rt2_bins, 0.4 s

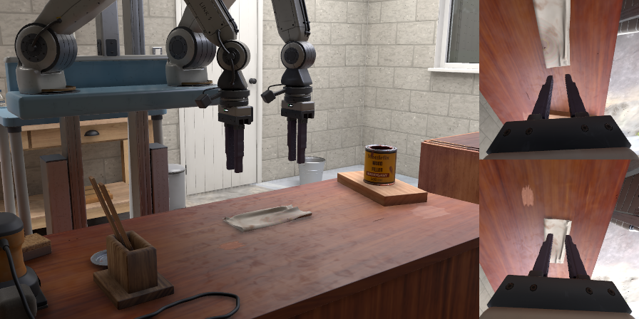R 568 134 141, 0 0 -100, -100 4 0, 24. L 576 310 141, 0 0 -100, -100 4 0, 24. Camera 1494 -463 403, -81 54 -22, 55 83 0

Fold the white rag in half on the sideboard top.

1 128 128 128 128 128 128 177 128 128 128 128 128 128 178
